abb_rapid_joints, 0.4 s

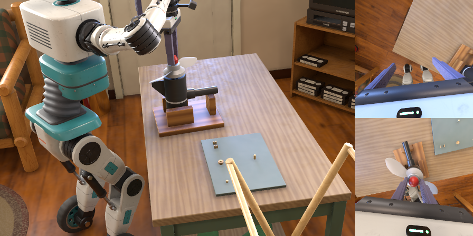R joints 34 109 -7 132 121 -99 -85, 252 -368 266, 0 0 -100, -84 -55 0, 42. L joints 114 9 -91 80 113 -96 73, 441 -11 280, 0 0 -100, 0 -100 0, 128. Torso joints 328. Base. Camera -701 -1515 924, 54 66 -52, 74 -67 -8
T_ROB_R: MoveAbsJ [34.4,109.3,-7.1,132.2,121.5,-99.4,-85.3], vmax, fine, tool0;
T_ROB_R: g_MoveTo 41.8;
T_ROB_L: MoveAbsJ [113.9,8.5,-91.2,79.9,113.0,-96.3,72.6], vmax, fine, tool0;
T_ROB_L: g_MoveTo 128.0;
Set_torso [328.0];
Set_base [0.0,0.0,0.0];

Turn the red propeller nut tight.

T_ROB_R: MoveAbsJ [33.9,110.2,-7.1,132.3,121.7,-98.6,-100.6], vmax, fine, tool0;
T_ROB_R: g_MoveTo 25.8;
Set_base [-0.1,0.0,0.0];
